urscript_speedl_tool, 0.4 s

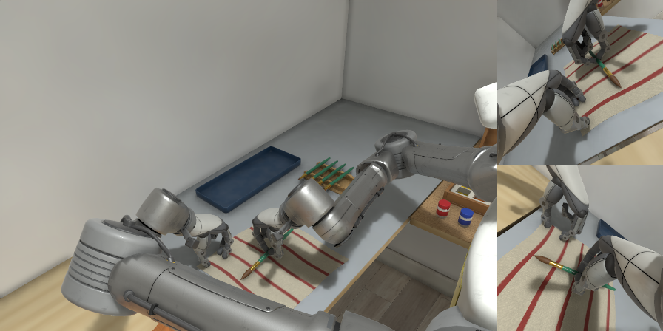R 18 721 741, 1 100 0, -65 0 76, 0, tips 18 40 122, 19 60 123, 7 48 70, -11 46 62. L -116 730 737, 0 100 0, -70 0 -72, 32, tips 15 -27 134, 26 -75 135, 6 -75 135, -11 -43 72. Base. Camera 747, -2 54 84, 100 5 0

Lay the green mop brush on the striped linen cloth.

speedl(in_tool([0.000, 0.000, 0.029, 0.00, 0.00, 0.00]), a=5) # right
rq_move(254) # right
set_thumb([0.000, 0.000, 0.000]) # right
set_index([0.000, 0.000, 0.000]) # right
set_middle([0.000, 0.000, 0.000]) # right
set_ring([0.000, 0.000, 0.000]) # right
speedl(in_tool([0.000, -0.001, 0.000, 0.00, 0.00, 0.00]), a=5) # left
rq_move(177) # left
set_thumb([0.000, 0.000, 0.000]) # left
set_index([0.000, 0.000, 0.000]) # left
set_middle([0.000, 0.000, 0.000]) # left
set_ring([0.000, 0.000, 0.000]) # left
set_base([0.000, 0.000, 0.000])
